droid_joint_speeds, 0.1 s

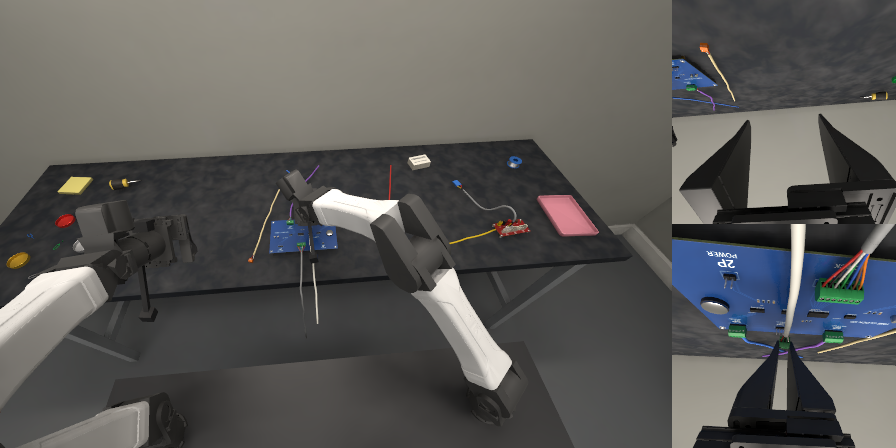R joints 38 54 65 22 114 30, 558 31 840, 71 3 -71, -1 100 3, 10. L joints -7 -17 136 12 84 -4, 400 328 954, 76 -1 -65, 0 100 -1, 75. Head -5 52. Camera 29 -6 1499, 61 -5 -79, -9 -100 0

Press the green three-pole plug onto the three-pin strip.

[0.00, 0.13, -0.21, 0.08, 0.08, -0.06, 1.00, 0.00, 0.00, 0.00, 0.00, 0.00, 0.00, 0.00, 0.00, 0.00]
